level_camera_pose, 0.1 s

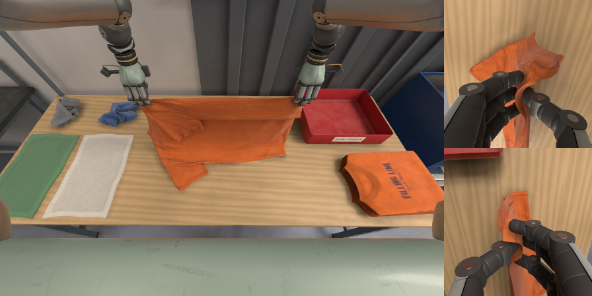R 290 472 511, 0 99 -10, 2 -10 -99, 1, tips 0 -7 145, 23 -1 144, 0 11 148, -23 -1 144. L -288 472 506, 0 99 -11, 1 11 99, 2, tips 0 13 145, 23 -2 146, 0 -6 148, -23 0 147. Base. Head 0 57. Camera 1580, 0 84 54, 100 0 0
R573618378500599490502490401001t500500500i500500500m500500500r500500500 L428618377500599489501511599002t500500500i500500500m500500500r500500500 B500500500 E500500

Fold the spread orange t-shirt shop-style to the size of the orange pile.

R573621381501600491502491400000t500514493i500499500m500488496r500498499 L428621380500600491500509600000t500484492i500505498m500510495r500507497
